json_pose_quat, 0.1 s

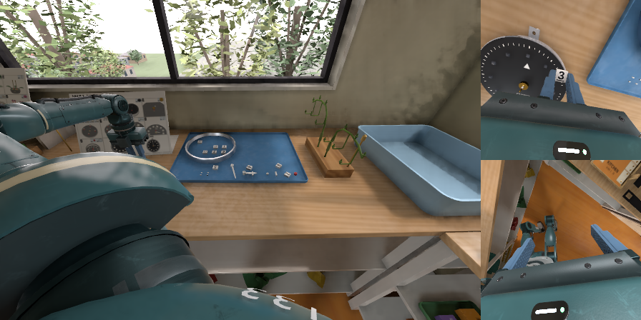R 350 -312 404, 0 0 -100, 0 -100 0, 110. L 173 704 99, 0 0 -100, 75 -66 0, 21. Base. Head 45 38. Camera 91 61 490, 56 56 -62, 71 -71 0
{"right": {"position": [0.350, -0.312, 0.404], "rotation": [0.000, -1.000, 0.000, 0.001], "gripper": 0.110}, "left": {"position": [0.173, 0.704, 0.099], "rotation": [0.001, -0.911, -0.412, 0.000], "gripper": 0.021}, "base": [0.000, 0.000, 0.000], "head": [0.786, 0.664]}

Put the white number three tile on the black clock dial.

{"right": {"position": [0.349, -0.312, 0.404], "rotation": [0.001, -1.000, 0.000, 0.000]}, "left": {"position": [0.172, 0.704, 0.099], "gripper": 0.010}, "base": [0.002, -0.006, 0.087]}
